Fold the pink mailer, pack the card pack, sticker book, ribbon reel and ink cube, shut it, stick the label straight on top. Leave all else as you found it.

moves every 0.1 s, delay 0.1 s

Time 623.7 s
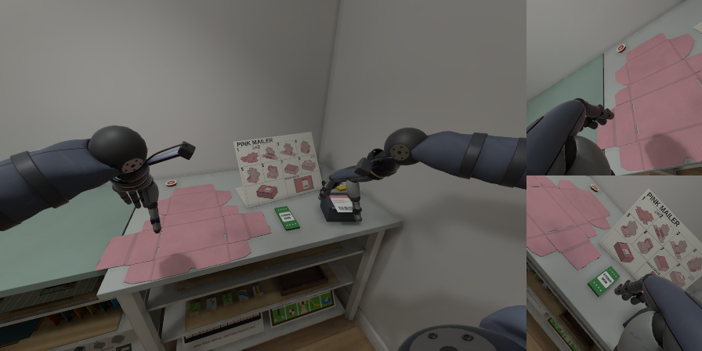C527 R551581361500600500445500584096t515488623i521606624m504606625r487607622l472604602e617528280 L433575345500600500555500416096t515512623i521394624m504394625r487393622l472396602e398541261 E467527

hold
R500498500 L500498500
R500494500e500494500 L500494500e500494500
R500488500e500487500 L500487500e500487500
R500482499e500481500 L500482499e500482500
R500477499e500479500 L500478499e500479500
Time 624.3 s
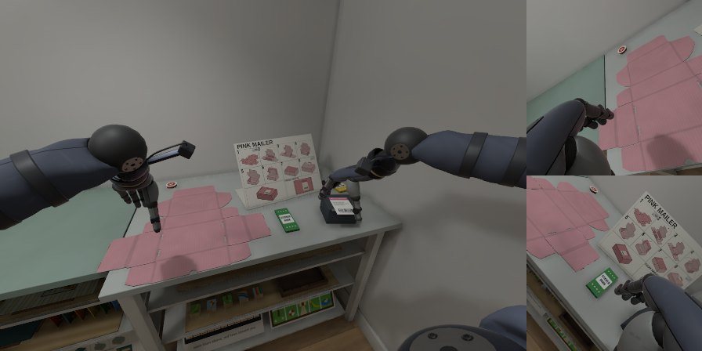C527 R551580361500600500445500584096t515488623i521606624m504606625r487607622l472604602e617529280 L433575345500600500555500416096t515512623i521394624m504394625r487393622l472396602e398541260 E467527

R500473499e500478500 L499473500e501476500
R500474500e500478500 L500473500e501476500
R500477500e500479500 L500478500e500478500
R500480500e500479500 L500480500e500479500
R499480500e500479500 L500480500e500479500
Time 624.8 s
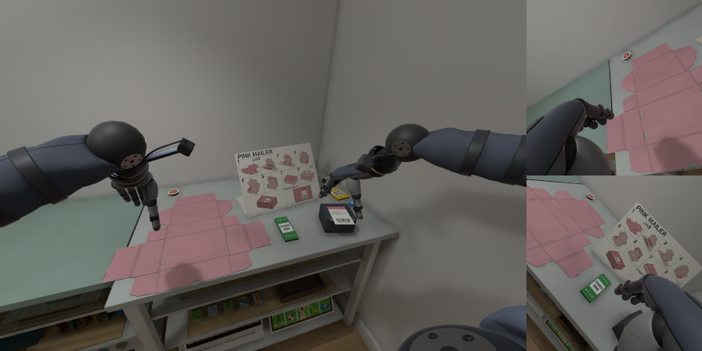C527 R551579361500600500445500584096t515488623i521606624m504606625r487607622l472604602e617529280 L433573345500600500555500416096t515512623i521394624m504394625r487393622l472396602e398541261 E467527

R500479500e500479500 L500479500e500479500
R500479500e500479500 L500479499e500480500
R500480500e500480500 L500479499e500480500
R500480500e500480500 L500480500e500480500
R500480500e500480500 L500481500e500480500
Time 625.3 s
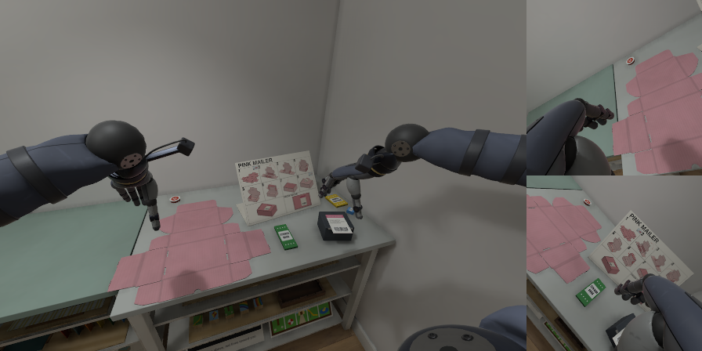C527 R551579361500600500445500584096t515488623i521606624m504606625r487607622l472604602e617529280 L433573345500600500555500416096t515512623i521394624m504394625r487393622l472396602e398541260 E467527

R500480499e500480500 L500481500e500481500
R500480499e500480500 L500480500e500480500
R500480500e500480500 L500480500e500479500
R500481500e500480500 L500481500e500481500
R500485500e500480500 L500485500e499483500
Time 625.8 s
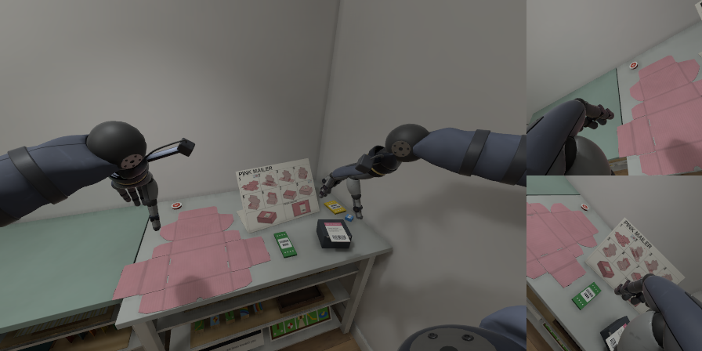C527 R551579361500600500445500584096t515488623i521606624m504606625r487607622l472604602e617529280 L433573345500600500555500416096t515512623i521394624m504394625r487393622l472396602e398541261 E467527

R500491500e500485500 L500491499e498488500
hold
hold
hold
hold
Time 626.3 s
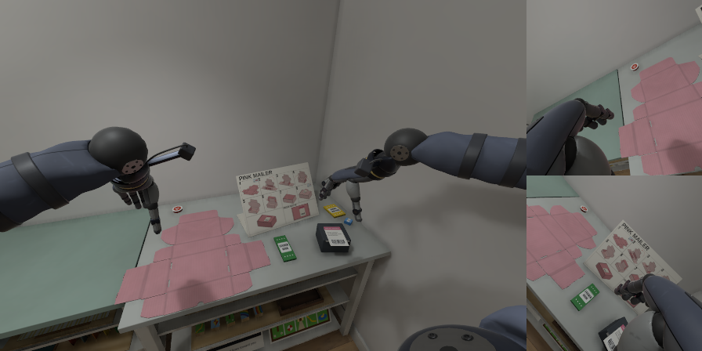C527 R551581361500600500445500583096t515488623i521606624m504606625r487607622l472604602e617528280 L433575345500600500555500416096t515512623i521394624m504394625r487393622l472396602e398541260 E467527

hold
B501500499
B508500495
R499500500 B520500487
B533499479
R498502505 L497503506 B544499473
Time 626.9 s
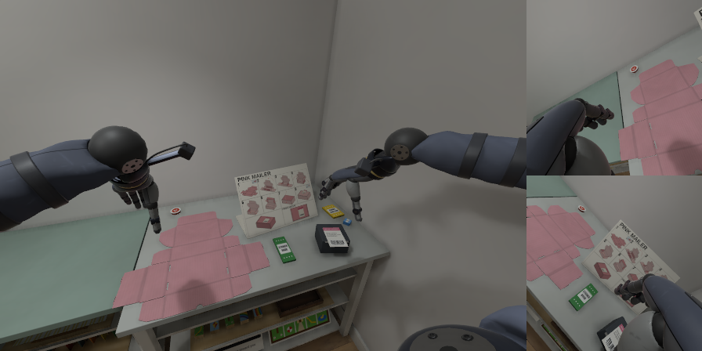C527 R551580361500600501445499584096t515488623i521606624m504606625r487607622l472604602e616528282 L433574345500600501555501416096t515512623i521394624m504394625r487393622l472396602e397541262 E467527

L498503506 B553499469
B559498464
R500500500 B562498460
L502499500 B563498461
B562498462
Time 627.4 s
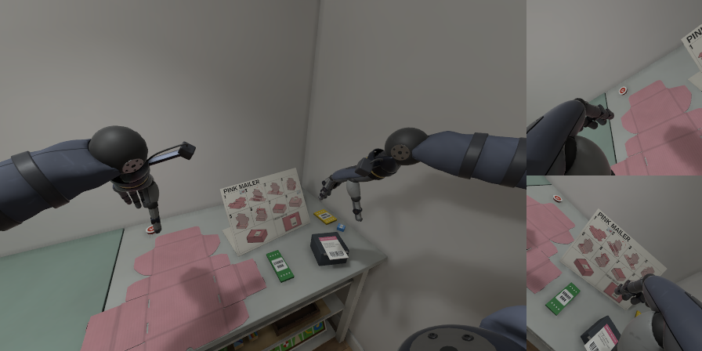C527 R552581361500600500445500584096t515488623i521606624m504606625r487607622l472604602e616528281 L433575345500600500555500416096t515512623i521394624m504394625r487393622l472396602e397541265 E467527

B558498464
B551498469
B541499475
B530499482
R501498496 L501497495 B518499489
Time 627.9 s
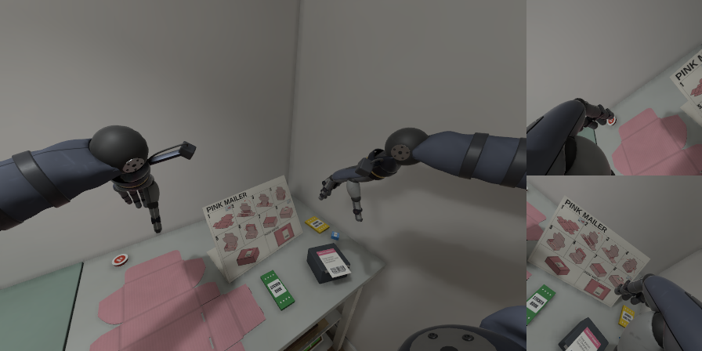C527 R552581360500600500445500584096t515488623i521606624m504606625r487607622l472604602e617528278 L434576345500600499555499416096t515512623i521394624m504394625r487393622l472396602e399540259 E467527

B507500496
hold
hold
hold
hold
